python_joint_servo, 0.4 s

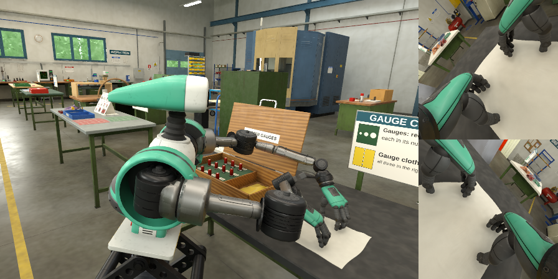R joints 91 6 -98 87 -133 92 -72, 522 65 15, 1 1 -100, 91 -41 1, 66, tips 15 6 124, 21 87 126, 4 87 125, -13 88 122, -28 90 109. L joints 93 36 -98 57 125 -55 -61, 637 176 15, 1 0 -100, -36 93 -1, 66, tips 15 -6 125, 21 -87 125, 4 -86 125, -13 -88 122, -28 -90 109. Torso joints 227. Base. Camera 193 -772 573, -4 97 -25, 100 5 3
right.servo_j([1.586, 0.108, -1.704, 1.510, -2.320, 1.599, -1.250])
right.gripper.move(0.066)
right.move_thumb(0.015, 0.006, 0.124)
right.move_index(0.021, 0.087, 0.126)
right.move_middle(0.004, 0.087, 0.125)
right.move_ring(-0.013, 0.088, 0.122)
right.move_little(-0.028, 0.090, 0.109)
left.servo_j([1.617, 0.631, -1.708, 1.002, 2.179, -0.966, -1.067])
left.gripper.move(0.066)
left.move_thumb(0.015, -0.006, 0.125)
left.move_index(0.021, -0.087, 0.125)
left.move_middle(0.004, -0.086, 0.125)
left.move_ring(-0.013, -0.088, 0.122)
left.move_little(-0.028, -0.090, 0.109)
torso.move(0.227)
base.move(0.000, 0.000, 0.000)

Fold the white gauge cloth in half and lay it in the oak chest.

right.servo_j([1.581, 0.103, -1.712, 1.503, -2.325, 1.597, -1.247])
right.gripper.move(0.044)
right.move_thumb(0.015, 0.018, 0.124)
right.move_index(0.021, 0.075, 0.126)
right.move_middle(0.004, 0.081, 0.125)
right.move_ring(-0.013, 0.078, 0.122)
right.move_little(-0.027, 0.077, 0.109)
left.servo_j([1.606, 0.621, -1.707, 0.983, 2.184, -0.970, -1.079])
left.gripper.move(0.047)
left.move_thumb(0.015, -0.012, 0.125)
left.move_index(0.021, -0.077, 0.125)
left.move_middle(0.004, -0.076, 0.125)
left.move_ring(-0.013, -0.077, 0.122)
left.move_little(-0.027, -0.078, 0.109)
